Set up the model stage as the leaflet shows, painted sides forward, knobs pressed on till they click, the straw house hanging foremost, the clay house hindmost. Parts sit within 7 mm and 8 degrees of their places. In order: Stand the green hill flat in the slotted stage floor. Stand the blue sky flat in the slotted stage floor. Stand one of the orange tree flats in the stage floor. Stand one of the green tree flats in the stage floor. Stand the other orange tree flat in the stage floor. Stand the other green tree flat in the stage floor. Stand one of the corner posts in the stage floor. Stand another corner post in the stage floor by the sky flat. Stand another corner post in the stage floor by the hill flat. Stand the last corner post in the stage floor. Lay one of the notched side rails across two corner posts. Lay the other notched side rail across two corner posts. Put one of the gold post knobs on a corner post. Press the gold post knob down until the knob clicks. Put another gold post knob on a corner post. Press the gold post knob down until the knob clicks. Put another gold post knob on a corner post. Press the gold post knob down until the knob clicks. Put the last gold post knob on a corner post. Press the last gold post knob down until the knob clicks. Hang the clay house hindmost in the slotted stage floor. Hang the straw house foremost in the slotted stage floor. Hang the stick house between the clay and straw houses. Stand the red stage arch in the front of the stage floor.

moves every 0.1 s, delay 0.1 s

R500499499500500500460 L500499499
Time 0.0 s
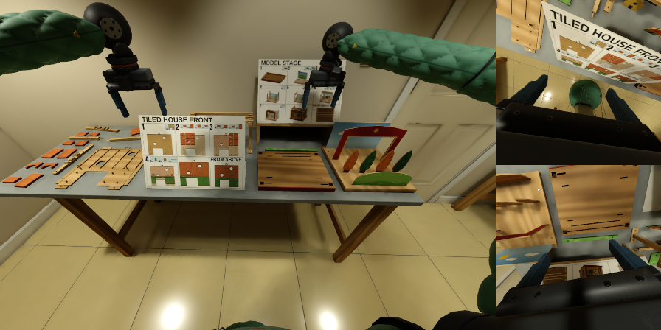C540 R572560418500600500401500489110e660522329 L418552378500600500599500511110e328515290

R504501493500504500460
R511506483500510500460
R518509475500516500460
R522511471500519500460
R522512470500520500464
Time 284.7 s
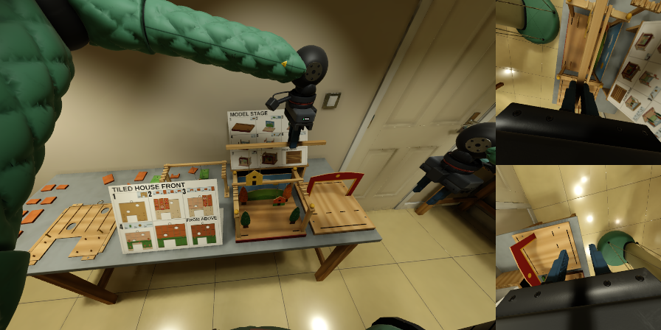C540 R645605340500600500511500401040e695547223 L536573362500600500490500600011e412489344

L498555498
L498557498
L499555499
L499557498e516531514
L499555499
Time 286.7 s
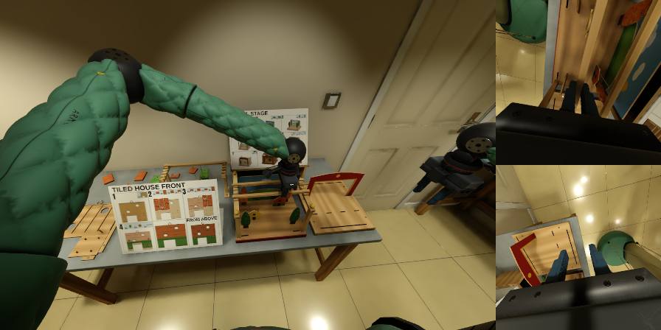C540 R645605339500600500511500401040e695547223 L537629362500600500489500599011e423518357

L499500499
hold
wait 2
L499499499
L499500499
hold
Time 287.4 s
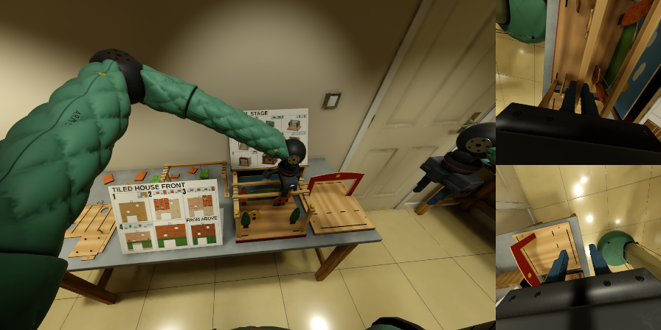C540 R645605339500600500511500401040e695547223 L537630362500600500489500599011e423519357

L499499499500500500510
hold
hold
hold
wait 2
L499497499
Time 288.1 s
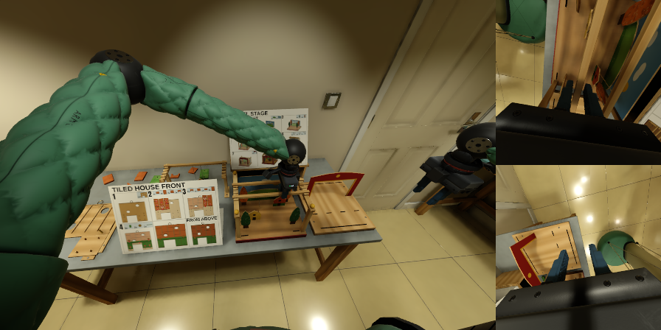C540 R645605339500600500511500401040e695547223 L537630362500600500489500599021e423519357

L498491499
L497485499e501495499
L495484501e499492498
L493487502
L487491506
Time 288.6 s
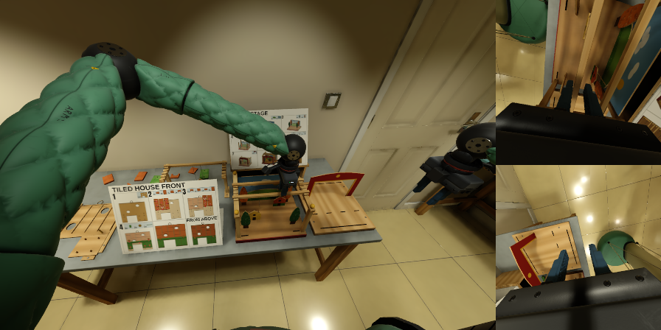C540 R645605339500600500511500401040e695547223 L535626362500600500489500599021e422516356

L480493510
L468493517
L459492522
L452490526
L451490526e462500490
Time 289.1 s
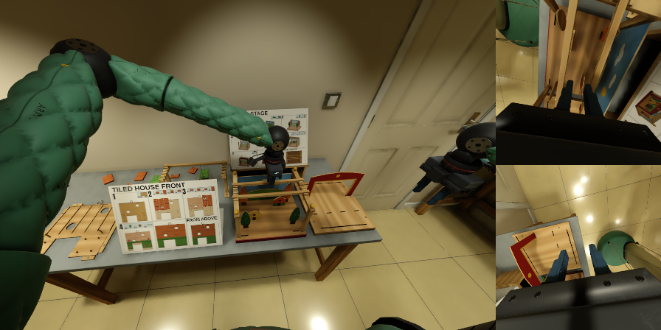C540 R645605339500600500511500401040e695547223 L521622371500600500489500599021e409514353

L452490527e464499489
L453491527e467501489
L453492527e468503489
L451493527e468505488
L451496527e470506488
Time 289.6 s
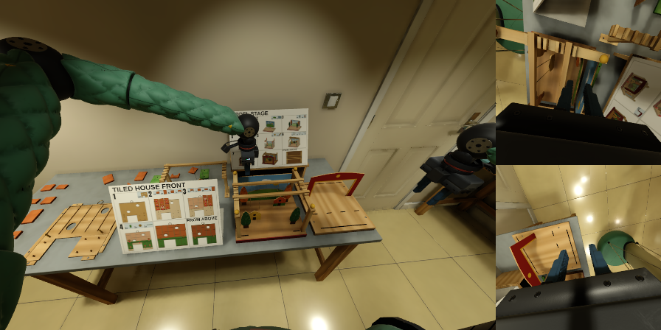C540 R646605339500600500511500401040e696547223 L497618385500600500489500599021e389513346

L451499527e473508489
L451500527e475509490
L451502527e476510490
L451503527e479511491
L451503528500500500500e480512491
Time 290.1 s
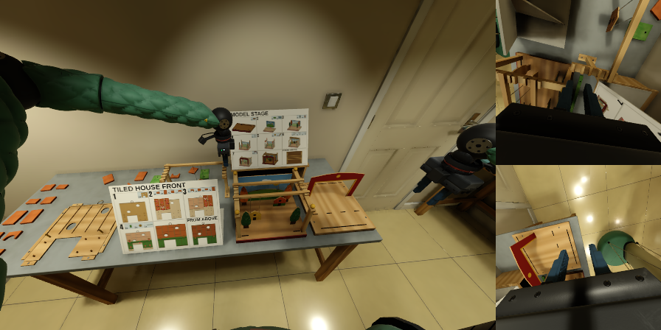C540 R646605339500600500511500401040e696547223 L472619399500600500489500599021e373516338

L452503527e483512492
L452504526e485512493
L457504523e489510495
L464503519
L479501510
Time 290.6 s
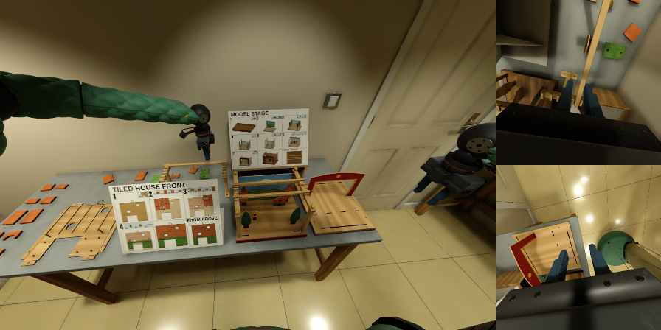C540 R646605339500600500511500401040e696547222 L449621412500600500489500599021e362520332

L492499503
hold
hold
L500507499
L499516499
